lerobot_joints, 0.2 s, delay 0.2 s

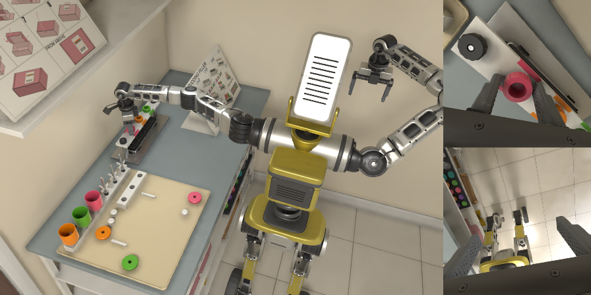R joints 145 40 -112 101 -48 98 -124, 366 -171 415, 0 0 -100, 0 -100 0, 110. L joints 76 57 96 46 -80 -89 21, 143 767 123, 0 0 -100, 82 57 0, 48. Torso joints 424. Base. Camera -914 -35 1250, 68 23 -70, 34 -94 2
{"right_j1.pos": 144.6, "right_j2.pos": 39.7, "right_j3.pos": -112.0, "right_j4.pos": 101.0, "right_j5.pos": -47.7, "right_j6.pos": 98.1, "right_j7.pos": -123.8, "right_grip.pos": 100, "left_j1.pos": 75.6, "left_j2.pos": 56.8, "left_j3.pos": 95.7, "left_j4.pos": 46.2, "left_j5.pos": -79.9, "left_j6.pos": -89.2, "left_j7.pos": 21.1, "left_grip.pos": 43, "t1.pos": 423.9, "forward.pos": 0.0, "left.pos": 0.0, "turn_left.pos": 0.0}

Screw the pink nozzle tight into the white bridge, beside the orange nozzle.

{"right_j1.pos": 144.6, "right_j2.pos": 39.6, "right_j3.pos": -111.9, "right_j4.pos": 100.8, "right_j5.pos": -47.6, "right_j6.pos": 98.3, "right_j7.pos": -123.9, "right_grip.pos": 100, "left_j1.pos": 77.9, "left_j2.pos": 57.0, "left_j3.pos": 96.5, "left_j4.pos": 46.2, "left_j5.pos": -82.6, "left_j6.pos": -88.2, "left_j7.pos": 70.7, "left_grip.pos": 7, "t1.pos": 423.0, "forward.pos": 0.2, "left.pos": 0.0, "turn_left.pos": 0.0}
